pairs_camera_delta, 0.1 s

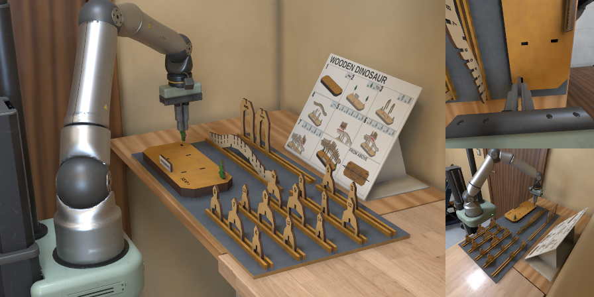R -113 -64 2089, 4 94 34, -91 18 -38, 5. Base. Camera 750, -3 -94 -34

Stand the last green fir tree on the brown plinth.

position x=-7 y=+6 z=+4 rotation rx=+0.1 ry=-0.1 rz=+0.2 grip=-5 | base forward=+0 left=+0 turn_left=+0.0
